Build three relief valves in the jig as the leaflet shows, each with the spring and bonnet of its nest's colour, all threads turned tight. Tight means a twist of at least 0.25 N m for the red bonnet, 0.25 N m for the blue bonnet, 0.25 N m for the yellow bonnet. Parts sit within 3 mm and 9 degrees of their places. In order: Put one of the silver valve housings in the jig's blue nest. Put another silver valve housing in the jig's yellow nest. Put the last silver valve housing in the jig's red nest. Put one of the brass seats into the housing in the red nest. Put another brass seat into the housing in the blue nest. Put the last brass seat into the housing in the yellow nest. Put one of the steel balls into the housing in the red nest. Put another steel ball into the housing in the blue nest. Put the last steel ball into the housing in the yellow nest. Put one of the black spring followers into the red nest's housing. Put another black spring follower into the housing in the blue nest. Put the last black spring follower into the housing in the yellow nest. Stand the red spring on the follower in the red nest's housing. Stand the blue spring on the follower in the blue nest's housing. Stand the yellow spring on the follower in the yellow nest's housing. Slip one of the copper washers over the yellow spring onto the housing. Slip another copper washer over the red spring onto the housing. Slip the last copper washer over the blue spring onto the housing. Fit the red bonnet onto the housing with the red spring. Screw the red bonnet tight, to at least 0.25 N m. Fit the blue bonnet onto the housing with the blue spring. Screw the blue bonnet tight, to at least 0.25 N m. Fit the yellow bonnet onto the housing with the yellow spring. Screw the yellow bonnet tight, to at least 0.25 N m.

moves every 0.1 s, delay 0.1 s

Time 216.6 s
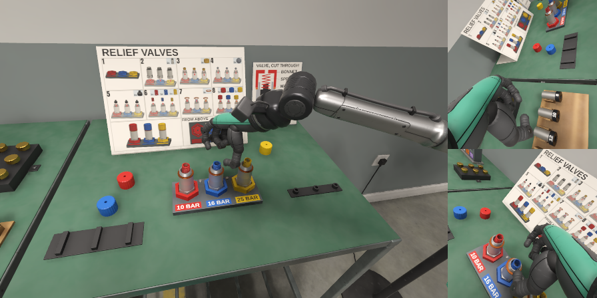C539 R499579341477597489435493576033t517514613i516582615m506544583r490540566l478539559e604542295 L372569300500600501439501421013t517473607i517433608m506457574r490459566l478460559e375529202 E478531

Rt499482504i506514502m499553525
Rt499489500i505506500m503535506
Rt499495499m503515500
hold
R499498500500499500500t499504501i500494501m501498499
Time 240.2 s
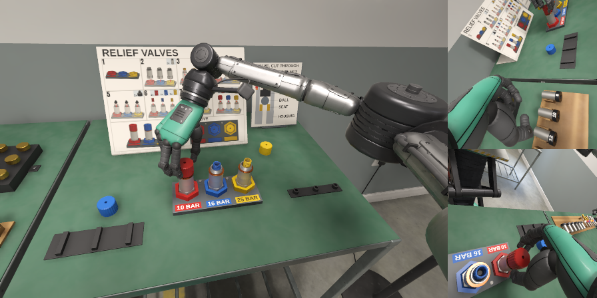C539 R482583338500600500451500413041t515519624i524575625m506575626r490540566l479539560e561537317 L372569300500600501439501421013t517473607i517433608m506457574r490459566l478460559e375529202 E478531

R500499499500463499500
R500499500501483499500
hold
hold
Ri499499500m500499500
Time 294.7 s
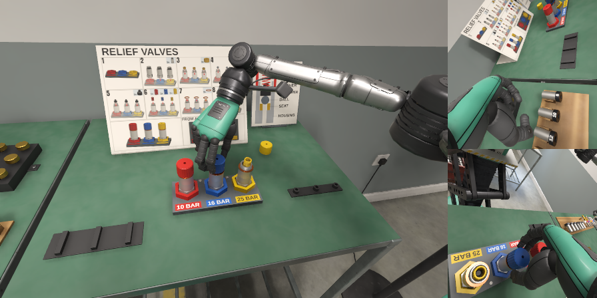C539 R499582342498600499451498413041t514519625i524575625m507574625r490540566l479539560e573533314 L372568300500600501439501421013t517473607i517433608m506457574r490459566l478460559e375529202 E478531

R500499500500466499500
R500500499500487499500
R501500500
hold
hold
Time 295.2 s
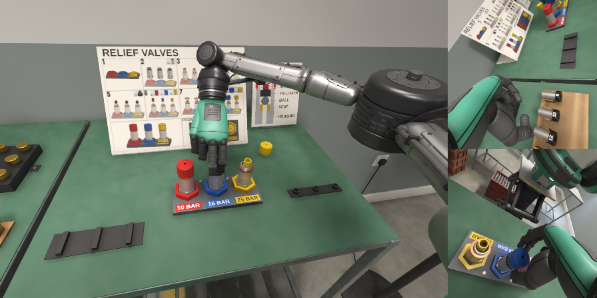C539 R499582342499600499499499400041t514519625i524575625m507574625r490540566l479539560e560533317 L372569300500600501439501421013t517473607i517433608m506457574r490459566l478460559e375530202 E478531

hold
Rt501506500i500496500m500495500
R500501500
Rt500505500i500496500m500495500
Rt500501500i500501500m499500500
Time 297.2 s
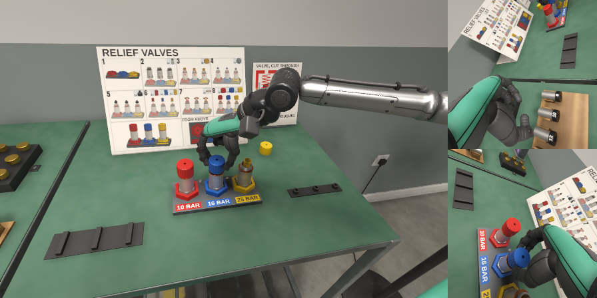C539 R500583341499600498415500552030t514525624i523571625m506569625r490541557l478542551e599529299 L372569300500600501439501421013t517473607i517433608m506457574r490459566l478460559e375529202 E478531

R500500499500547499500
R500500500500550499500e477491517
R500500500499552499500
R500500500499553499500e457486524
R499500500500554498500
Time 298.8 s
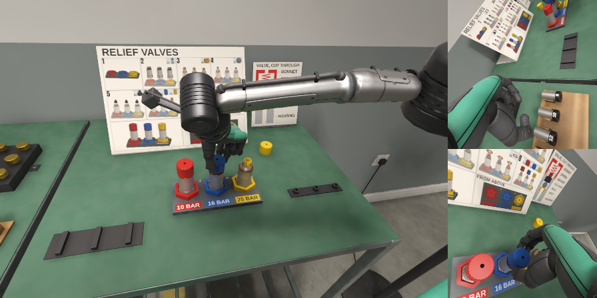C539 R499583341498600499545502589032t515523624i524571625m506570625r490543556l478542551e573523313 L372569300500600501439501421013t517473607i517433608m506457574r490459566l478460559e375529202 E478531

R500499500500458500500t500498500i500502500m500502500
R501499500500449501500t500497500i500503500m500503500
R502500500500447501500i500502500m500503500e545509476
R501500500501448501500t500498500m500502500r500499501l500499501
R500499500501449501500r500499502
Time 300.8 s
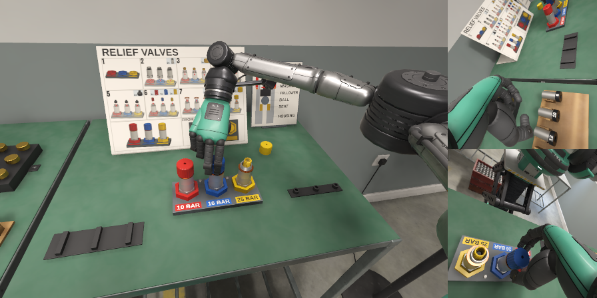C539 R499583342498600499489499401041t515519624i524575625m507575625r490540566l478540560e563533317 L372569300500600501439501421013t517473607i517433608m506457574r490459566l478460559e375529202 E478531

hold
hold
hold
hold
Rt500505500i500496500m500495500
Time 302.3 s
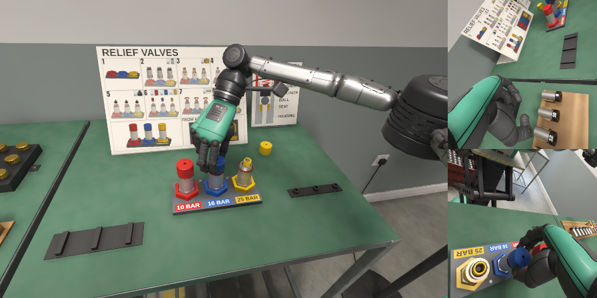C539 R499583342500600499441500419030t515525624i524571625m506570625r490540562l479540556e572533315 L372569300500600501439501421013t517473607i517433608m506457574r490459566l478460559e375529202 E478531

R501500500500554500500
R501500500500554500500t502520494r500501497l500501498e542495475
R501500499500553500500
R501500499500549500500
R500500499501545500500r499501499l500501498
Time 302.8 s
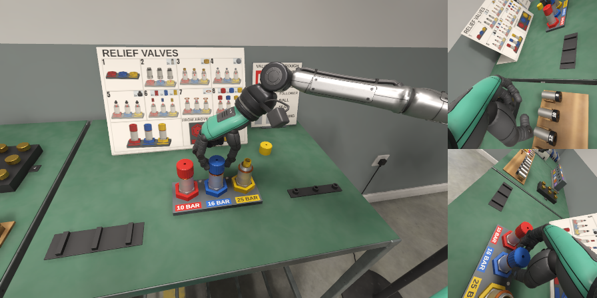C539 R500583342500600498400500505030t515525624i524571625m506570625r490541558l479541553e594531304 L372569300500600501439501421013t517473607i517433608m506457574r490459566l478460559e375530202 E478531

R500500499501543500500
R500500499500543500500e503493497
R500500499499544500500r500501499
R500500499500547499500e486500511
R500500500500551499500
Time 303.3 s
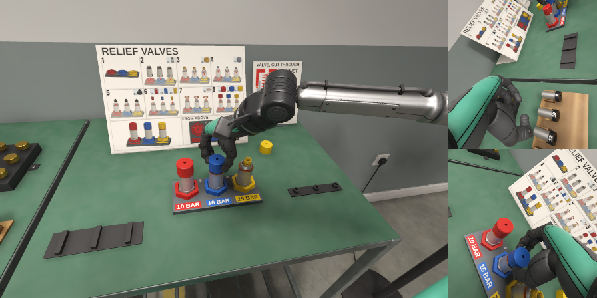C539 R500583341499600498436500576030t515525624i524570625m506570625r490542557l478541551e599528299 L372568300500600501439501421013t517473607i517433608m506457574r490459566l478460559e375529202 E478531

R499500500500553500500
R499500500499554499500e456490526
R499500500499554499500e450486524
R499499500500550499500
R499499500500532499500e469493511
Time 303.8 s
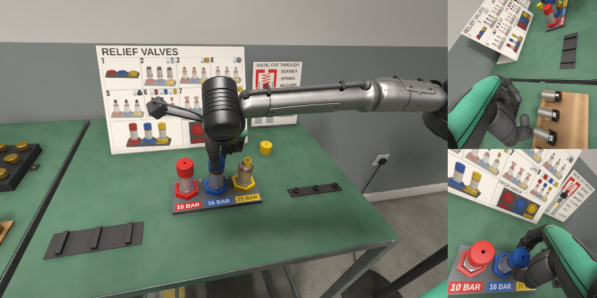C539 R499583341497600499528501596030t514524624i524570625m506569625r490542556l478541551e581525311 L372569300500600501439501421013t517473607i517433608m506457574r490459566l478460559e375530202 E478531

R500500499
R501499499499502499500t503518496i498492498m501492497r500501499
Rt503514497i498493498m501493498
hold
Rt501507498i500497499m500497499
Rt499500500i501500500m499500500r500499500
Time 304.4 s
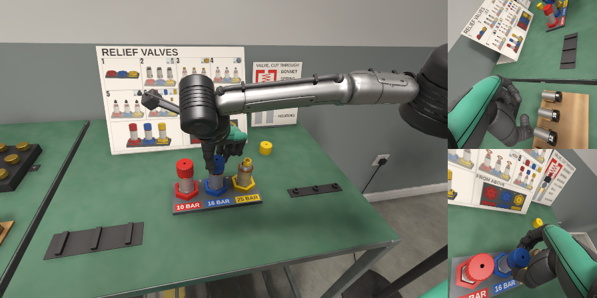C539 R499583341498600499545501589031t515524624i523570625m507570625r490543556l478541551e573523313 L372569300500600501439501421013t517473607i517433608m506457574r490459566l478460559e375529202 E478531

R500498500t499500500i500501500m499501500
Rt500499500i500502500m500502500
R500499500500486500500t500499500i500502500m500502500
R500500500500465500500t500497500i500503500m500503500
R501500500500451500500i500502500
R502500500500447501500m500502500r500499502l500499503e547507476
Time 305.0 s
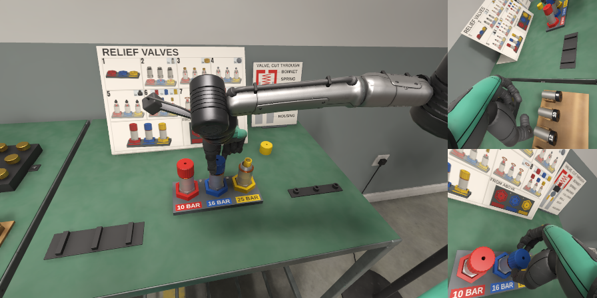C539 R499583341499600499522502597037t514521624i524573625m506573625r490542556l478541551e579524311 L372569300500600501439501421013t517473607i517433608m506457574r490459566l478460559e375529202 E478531

R501500499500447501500r500499506
R500500499500448501500r500499505l501498506
R500501500500451501500t501500500l500500504
R500500501500454501500r500500502l500500503
R500500501500456501500r500500502l500500502
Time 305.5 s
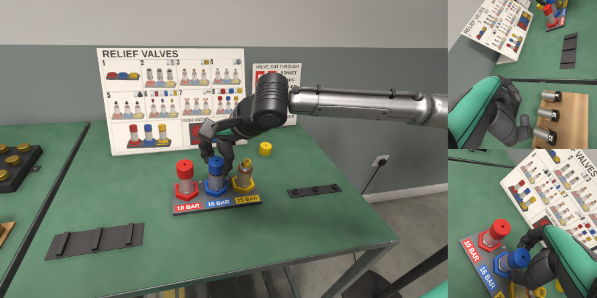C539 R499584341500600498433501574040t514519624i524575625m506575625r490541561l478540556e597529301 L372569300500600501439501421013t517473607i517433608m506457574r490459566l478460559e375530202 E478531

R500500501500457502500r500500502e498502502
R500499501500456502500r500500502
R500499501500453501500r500500502l501500501
R500500501500449501500r500500502
R499500500500447501500e467503522
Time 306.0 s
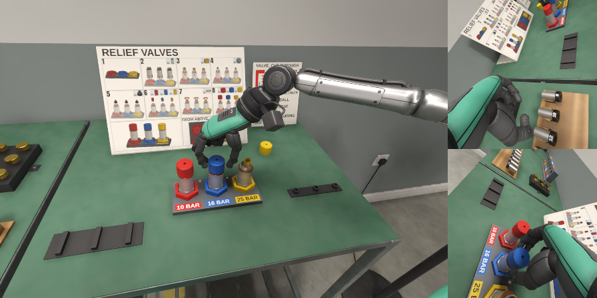C539 R500583342500600499400500500040t515519624i524575625m506575625r490540564l479540559e595531303 L372569300500600501439501421013t517473607i517433608m506457574r490459566l478460559e375529202 E478531

R499500500500447501500l500499501
R499499500500447500500
R499500500500447500500
R499500500500446500500e450499516
R499500499501447500500
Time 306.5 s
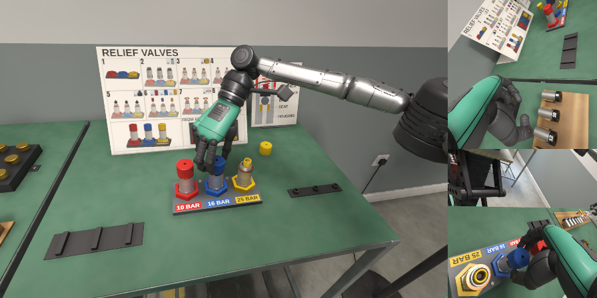C539 R499583342499600499446498416040t515519624i524575625m506575625r490540566l479539560e574534314 L372569300500600501439501421013t517473607i517433608m506457574r490459566l478460559e375529202 E478531

R500500499501461499500
R501500500501482499500
R501500500
hold
R500500500500500499500m500499500
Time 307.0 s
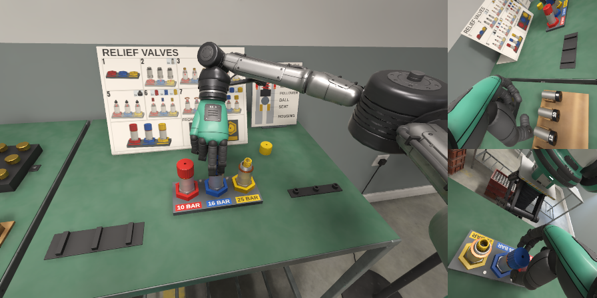C539 R499583342499600499499499400040t515519624i524575625m506575625r490540566l479539560e560533317 L372569300500600501439501421013t517473607i517433608m506457574r490459566l478460559e375529202 E478531

R500500500t500505500i500496500m500495500
R500501500
Rt500505500i500496500m500495500
Rt500499500i500501500m500499500
Rt500508498i499497499m500496498r500500499l500501499
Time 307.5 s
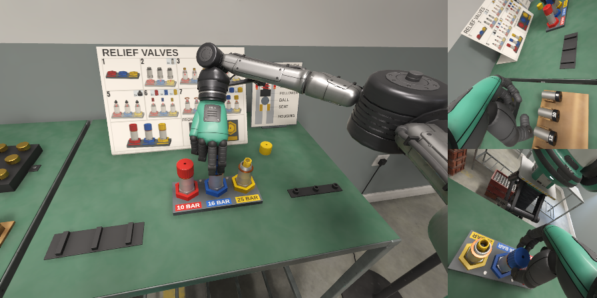C539 R499583342499600499499499400034t515522625i524572625m506571626r490540566l479539560e560533317 L372569300500600501439501421013t517473607i517433608m506457574r490459566l478460559e375530202 E478531

Rt501516496i499493499m500492497r500500497l501500497
R501500500500514500500t502518496i499491499m500491497l501500497e512498498
R501500500500535500500t501513497i500493499m500493498r500500497l501500497
R502500500500549500500t501514497m500492498r500500497l501500497e543500490
R502500500499553500500t502516496i499492498m500491497r500500497
R501500500499553500500t503518495i498491498m500490497r500500497l500500498
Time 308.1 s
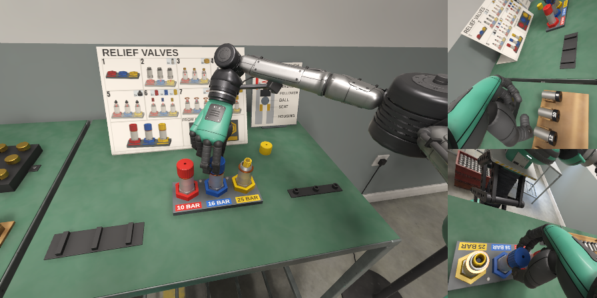C539 R499583342500600499456499410030t514525624i524571625m506570625r490540562l479539556e571533315 L372569300500600501439501421013t517473607i517433608m506457574r490459566l478460559e375529202 E478531

R501500500499554500500t504519495r500500497l500500498e547497478
R501500500500554500500l500501498
R501500499500554500500r499501498
R501500499500551500500
R501500499500546500500l500501499e519491484
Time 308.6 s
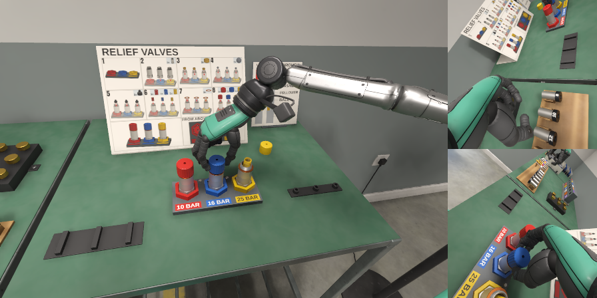C539 R500583342500600498401499489030t515525624i524570625m506570625r490540558l479540553e593532304 L372569300500600501439501421013t517473607i517433608m506457574r490459566l478460559e375529202 E478531

R501500499500543500500
R500500499500543500500r500501499l500501499
R500500499500543500500
R500500499500546499500
R500500499499550499500t504519495i498490498r500502499
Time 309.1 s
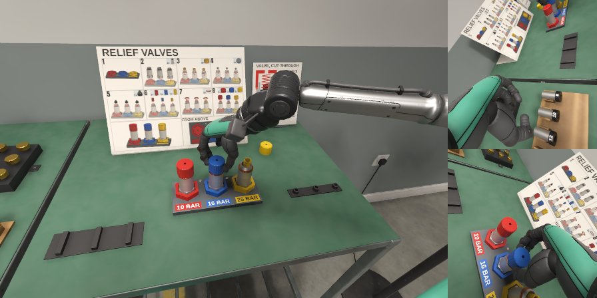C539 R500583341498600498424499566030t515525624i524570625m506570625r490541556l478541551e599529299 L372569300500600501439501421013t517473607i517433608m506457574r490459566l478460559e375529202 E478531

R500500500499553500500
R499500500500553499500
R499500500500553498500e452491526
R499500500499553499500
R499500500499540499500
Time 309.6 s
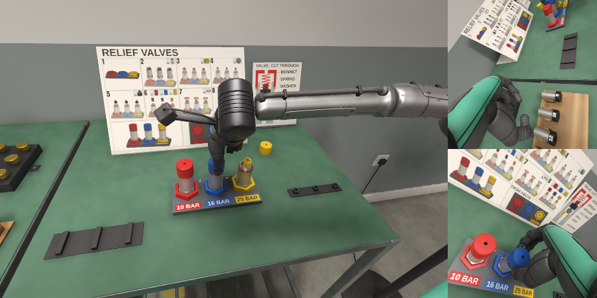C539 R499583341496600499511502599030t515525624i524570625m506569625r490543556l478541551e583525310 L372569300500600501439501421013t517473607i517433608m506457574r490459566l478460559e375529202 E478531

R500500499500519498500
hold
hold
R500500500
Rt502514496i499493498m500494498
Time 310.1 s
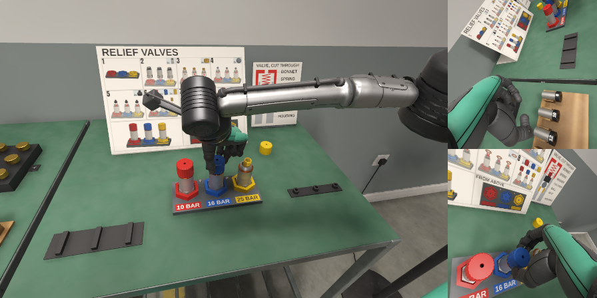C539 R500583341497600500545501589030t516525624i524570625m506569625r490543556l478541551e573525314 L372569300500600501439501421013t517473607i517433608m506457574r490459566l478460559e375529202 E478531

R500499500t500504499i500498499m500498499
Rt500499500i500501500m500501500e501495499
Rt500499500i500502500m500501500
R500499500500495500500t500499500i500502500m500502500
R500500500500476500500t500498500i500502500m500503500
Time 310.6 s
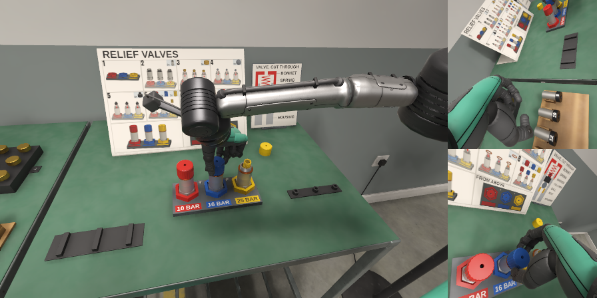C539 R499584341498600500545501590034t515522624i524572625m506571625r490543556l478541551e573525314 L372569300500600501439501421013t517473607i517433608m506457574r490459566l478460559e375530202 E478531

R500499500500457501500t500497500i500502500m500504500
R502500500500448501500m500502500
R502500500501447501500m500501500r500498504l500500502e545509475
R501500500501448501500l500499503
R499499500501449501500r500498507l501498506
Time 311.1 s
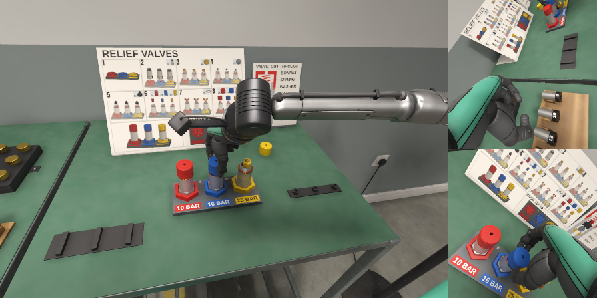C539 R499584341498600498465501593040t515519624i524574625m506574625r490542558l478541552e591527305 L372569300500600501439501421013t517473607i517433608m506457574r490459566l478460559e375529202 E478531

R500498501501452501500
R501499501500455501500r500500504l500500503
R501500501500457501500r500500502l500500502e500501500
R500499502500456502500r500500502l500500502
R499499502500455501500
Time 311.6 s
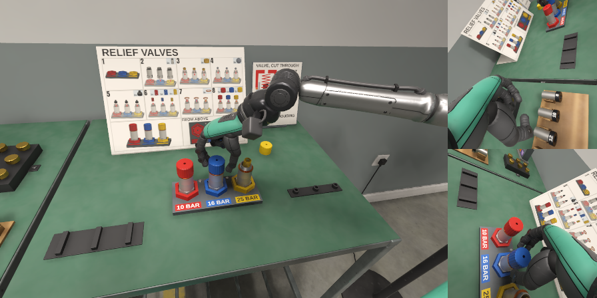C539 R500583341499600498406500534040t515519624i524574625m506575625r490541564l478540558e599530300 L372569300500600501439501421013t517473607i517433608m506457574r490459566l478460559e375529202 E478531

R499500501500452501500
R499500500501448501500r500500501
R499499500501446501500e463503523
R499499500500446501500
R499499500500447501500
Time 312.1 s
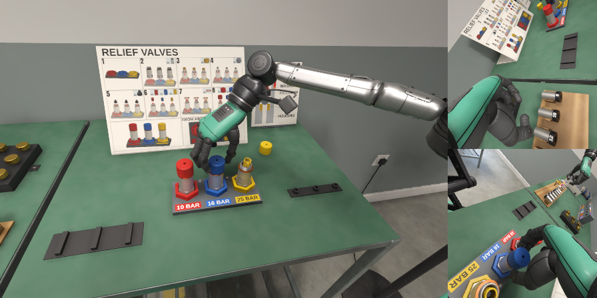C539 R499583342499600499417499444040t515519624i524574625m506575625r490541566l478539559e586533309 L372569300500600501439501421013t517473607i517433608m506457574r490459566l478460559e375530202 E478531

R500501500501447500500e453499517
R500500500501447500500
R499499499501452500500
R500500499501471499500
R501500500
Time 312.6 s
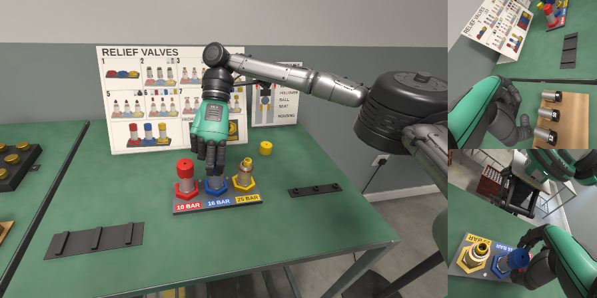C539 R499583341498600498495498400040t515519624i524574625m506575625r490541566l478539559e563534317 L372569300500600501439501421013t517473607i517433608m506457574r490459566l478460559e375529202 E478531

hold
hold
Rt500503500i500497500m500497500
R500501500t500505500i500496500m500495500
Ri500496500
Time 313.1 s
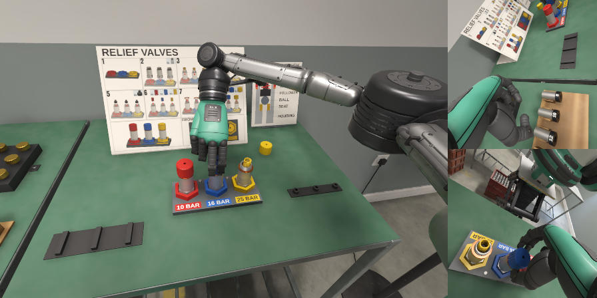C539 R499583342499600499498499400037t515521624i524573625m506573625r490541566l478539559e560533317 L372569300500600501439501421013t517473607i517433608m506457574r490459566l478460559e375529202 E478531

Rt500504500i500501500m500495500
R500500500t500502500i499499500m500499500
R500500500500503500500t500510498i499495499m500495498r500500498l501500499
R500500500500522500500t501515496i499492498m500493497r500500497l501500497e517498497
R501500501500542500500i499493499
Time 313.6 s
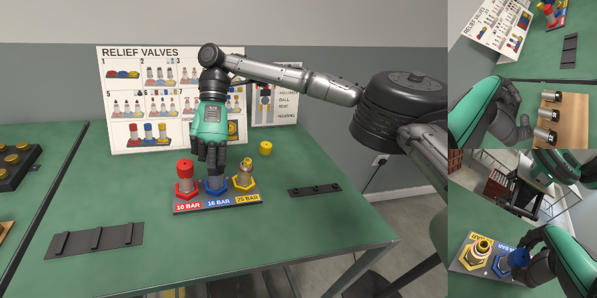C539 R499583342500600499492499400031t515524624i524571625m506570625r490541565l479539559e561534317 L372569300500600501439501421013t517473607i517433608m506457574r490459566l478460559e375529202 E478531

R502500500500551500500t502515497i499492499m500492498r500500497l500500497e544500489
R501500500499553500500t502517496i499490498m500491497r500500497
R501500500499554500500t502519495i499489498m500489497r500500497l500500498e548498480
R501500500500554499500t502520494r500500497l501501498
R501500500500553499500l501501498
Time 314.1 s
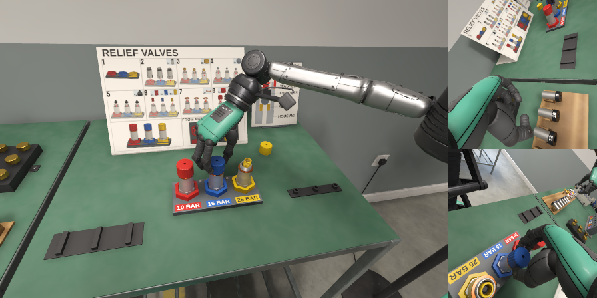C539 R499584342500600498413499450030t515525624i524571625m506570625r490540560l479540555e583533311 L372569300500600501439501421013t517473607i517433608m506457574r490459566l478460559e375529202 E478531

R501500499500552500500r500501497l500501498e532493478
R501500499500549500500
R501500499500545500500
R500500499500543500500t503520494i498489497r499501499l500501499
R500500499500543499500
